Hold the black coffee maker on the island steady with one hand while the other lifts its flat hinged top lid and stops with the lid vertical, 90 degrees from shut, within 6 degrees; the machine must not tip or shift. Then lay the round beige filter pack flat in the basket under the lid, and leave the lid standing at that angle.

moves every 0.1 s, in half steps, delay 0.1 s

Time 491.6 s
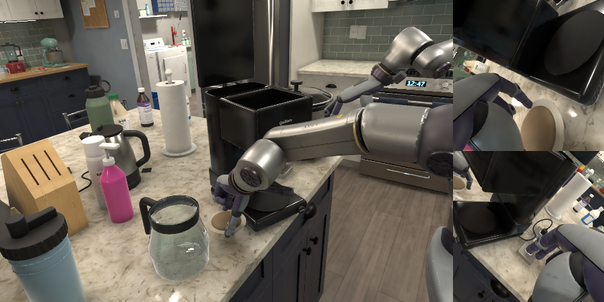C525 R587585457501600498409501542105t516488636i528615637m505616638r482616634 L497620405465594500517506402048t516498637i527399639m506469580r489472570

L523410452501508502500
L514402460503508505500
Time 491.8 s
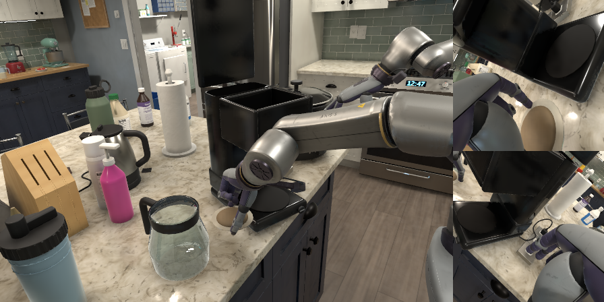C525 R587585457501600498409501542105t516488636i528615637m506616638r482616634 L500612399464593500515506401048t516498637i527399639m505468579r489472570

L511398464503508505500
L511396466501510504500
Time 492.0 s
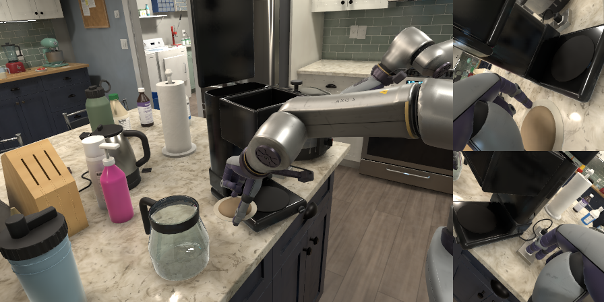C525 R587585457501600498409501542105t516488636i528615637m505616638r482616634 L502601395462593503512508401048t516498637i527399639m506468579r489472570

L512398468500510506500
L516398471502512507500
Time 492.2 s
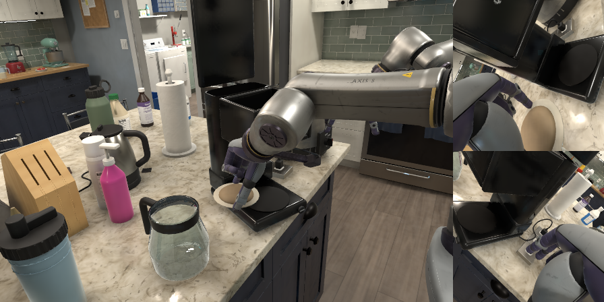C525 R587585457501600498409501542105t516488636i528615637m505616638r482616634 L503590391461592505508508401048t516498637i527399639m506468579r489472570

L523398481504514509500
L530400495505518512500
